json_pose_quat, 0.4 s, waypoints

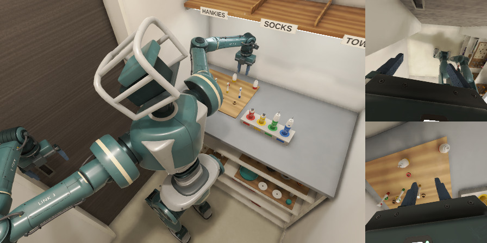R 165 -712 154, 0 0 -100, -99 -11 0, 44. L 311 402 251, 0 0 -100, 0 -100 0, 110. Base. Camera -375 241 943, 51 -40 -76, -69 -72 -9
{"right": {"position": [0.165, -0.712, 0.154], "rotation": [0.001, -0.744, 0.669, -0.001], "gripper": 0.044}, "left": {"position": [0.311, 0.402, 0.251], "rotation": [0.000, 1.000, 0.001, 0.001], "gripper": 0.110}, "base": [0.000, 0.000, 0.000]}

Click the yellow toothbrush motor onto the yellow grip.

{"right": {"position": [0.245, -0.753, 0.123], "rotation": [0.006, -0.744, 0.668, -0.005]}}
